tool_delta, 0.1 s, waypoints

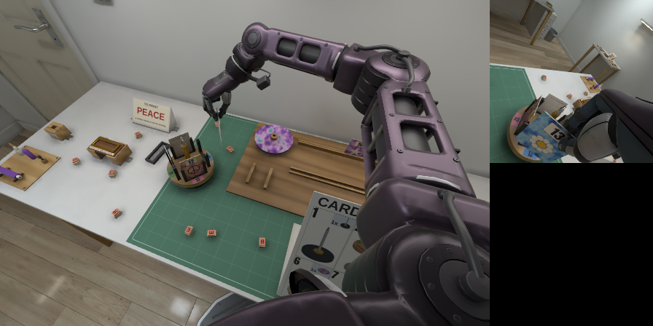R -73 397 445, -8 100 -3, -97 -8 -22, 0, tips 12 33 104, 20 43 105, 5 43 105, -9 35 48, -18 35 43. Base. Head -26 54. Camera 1428, 0 81 59, 100 0 0

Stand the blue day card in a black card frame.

R481545514499501479500t501506498i500496499m499496498r500500500l501499501 B500500500 E501500
